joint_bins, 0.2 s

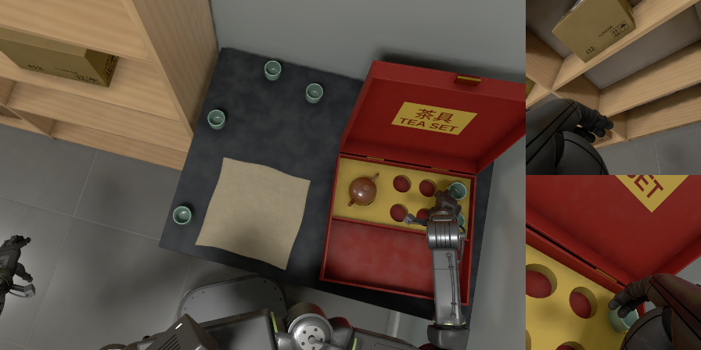R joints 105 125 -99 114 60 -65 34, 277 -632 103, -2 -7 -100, 73 -68 3, 67, tips 13 0 105, 20 79 106, 6 79 105, -9 34 55, -18 33 49. L joints -57 69 75 129 79 -74 19, 368 428 159, 0 0 -100, -100 0 0, 81, tips 13 10 103, 18 -89 104, 3 -90 105, -11 -90 102, -24 -88 86. Torso joints 631. Base. Camera 193 -135 1293, 22 -5 -97, -21 -98 0

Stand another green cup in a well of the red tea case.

127 118 126 149 123 125 131 211 128 128 128 128 128 128 128 128 128 128 128 128 128 128 128 128 128 128 128 128 128 128 255 128 128 128 128 128 128 128 128 128 128 128 128 128 128 128 128 128 128 128
